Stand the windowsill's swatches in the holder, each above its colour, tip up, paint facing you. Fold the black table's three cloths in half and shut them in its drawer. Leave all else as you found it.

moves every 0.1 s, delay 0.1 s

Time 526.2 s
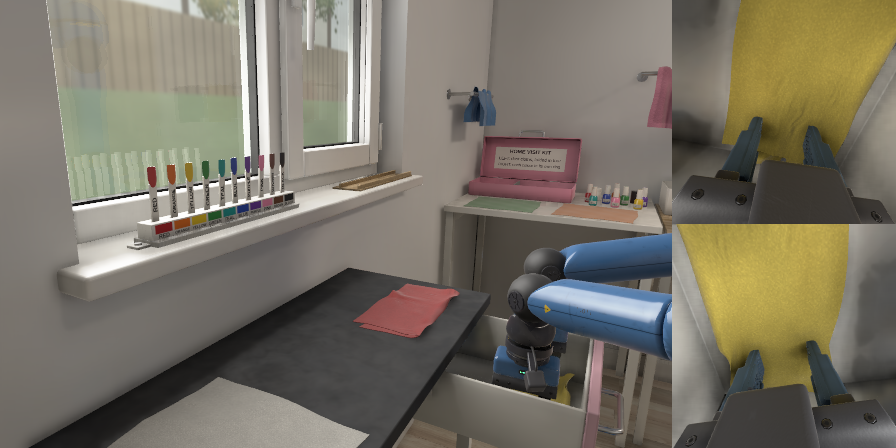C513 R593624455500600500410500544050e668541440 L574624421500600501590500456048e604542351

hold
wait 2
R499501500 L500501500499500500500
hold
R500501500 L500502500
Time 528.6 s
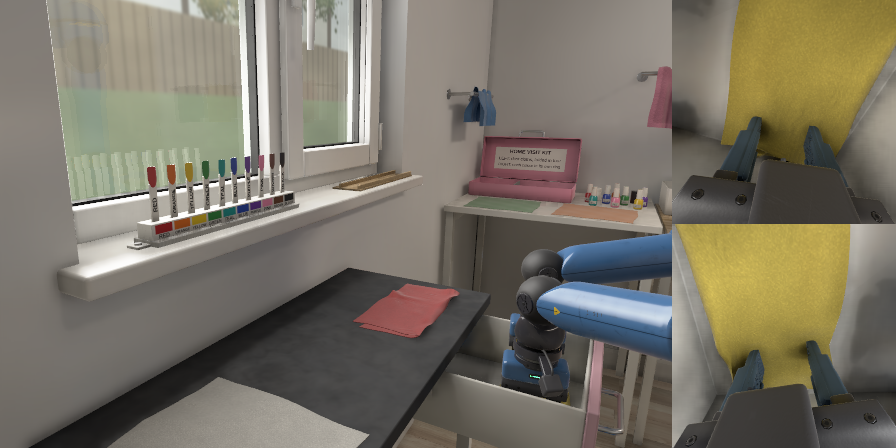C513 R592625454500600500406500534050e667541440 L576625418500600500594500466050e605542348

hold
hold
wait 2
R501502500499500499500
L501503499499501499500
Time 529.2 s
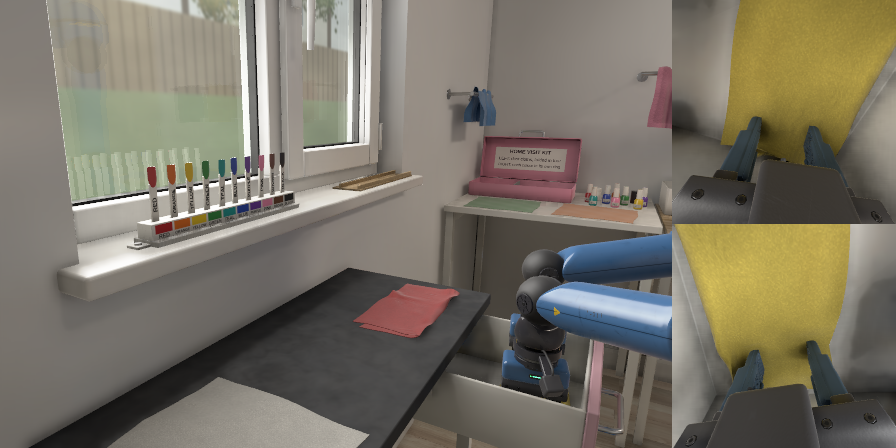C513 R592625454499600500406499534050e666541440 L576625418500600500594500466050e605542348

R502502500500502499500 L500503500499502499500
R502502501500503499500 L499503501499502500500
R503502501499503499500 L498503502500503500500
R503503501499503499500 L498502503500503499500
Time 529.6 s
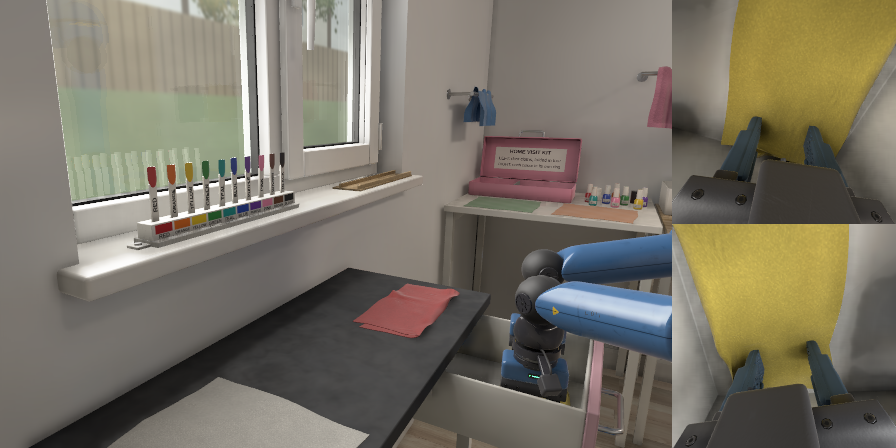C513 R592625454500600500407500537050e666541440 L575625418499600500593500464050e605542349

R503503501500503499500 L498502503500503499500
R503502502500503499500 L498503503500503500500
R504502502500503499500 L498503503499503500500
R503503501500503499500 L498502503499503500500
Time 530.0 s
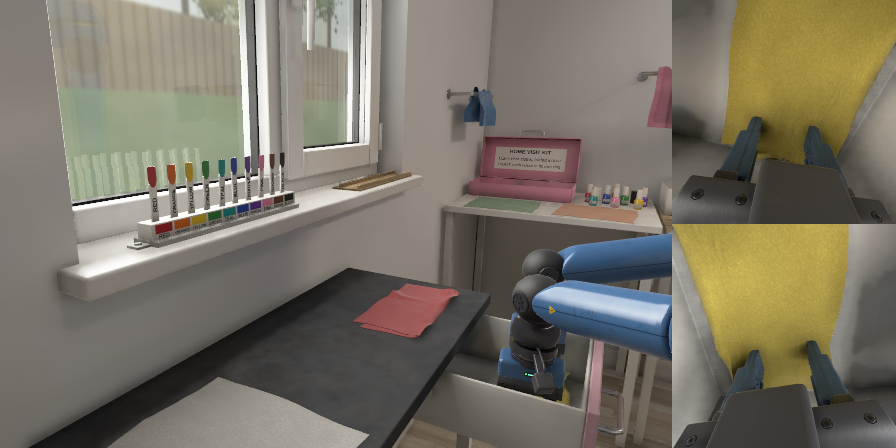C513 R592625455500600500409500541050e667541440 L574625419500600500592500460050e604542350

R503503501500503499500 L498502503500503499500
L498502503
R502502501 L499503502500501500500
hold
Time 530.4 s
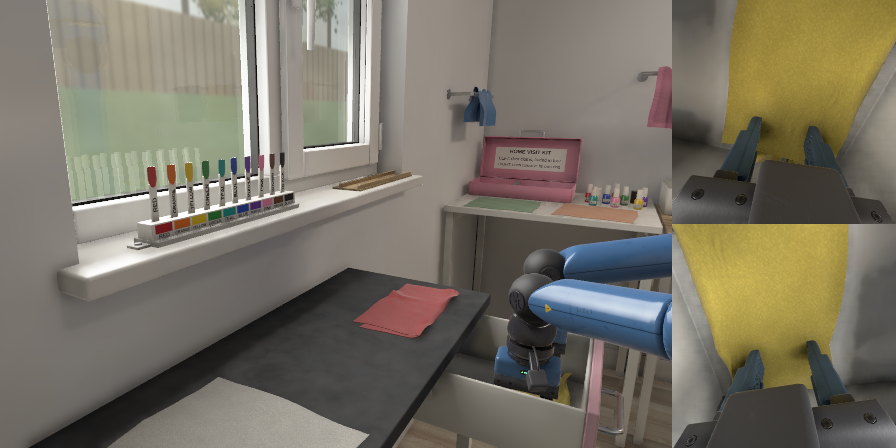C513 R593625455500600500410500543050e667541440 L574625421500600499590500457050e604542351

hold
hold
R501495501 L498495501
R500488502499501499500 L497489502500501499500
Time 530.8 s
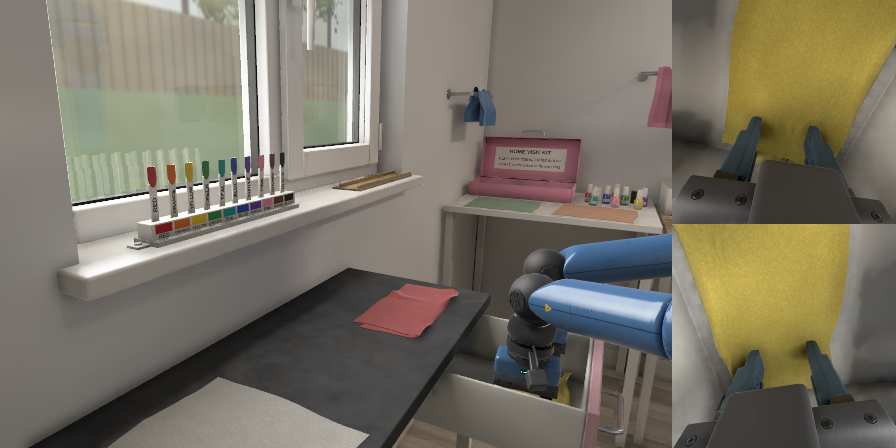C513 R593624455500600500410500543050e668541440 L573624421500600499590500457050e604542351

R498489504499501498500 L496489502499503498500
R499494505498502497500 L495494502498505497500
R499498506498502496500 L494498503498506497500
R499500506498502496500 L494499503498507497500
